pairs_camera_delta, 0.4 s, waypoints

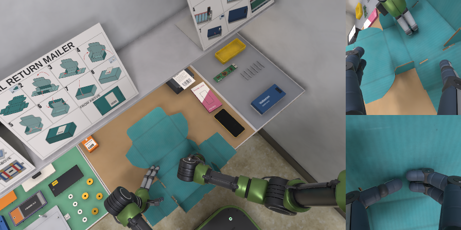R 82 250 1257, -13 36 93, -76 57 -32, 7, tips 0 -10 123, 12 12 126, -12 16 129. L -62 289 1108, 51 -32 80, 16 95 28, 126, tips 0 75 146, 12 -74 146, -12 -74 146. Base. Camera 2052, -4 -41 -91

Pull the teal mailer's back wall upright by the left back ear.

R: position x=+3 y=+3 z=+7 rotation rx=-0.1 ry=+0.1 rz=+0.0 grip=+12 thumb thumb_x=+0 thumb_y=-8 thumb_z=+6 index index_x=+0 index_y=+5 index_z=+5 middle middle_x=+0 middle_y=+2 middle_z=+2 | L: position x=+4 y=-19 z=+20 rotation rx=-8.8 ry=+5.5 rz=-22.4 thumb thumb_x=+0 thumb_y=+0 thumb_z=+0 index index_x=+0 index_y=+0 index_z=+0 middle middle_x=+0 middle_y=+0 middle_z=+0 | base forward=+0 left=+0 turn_left=+0.0
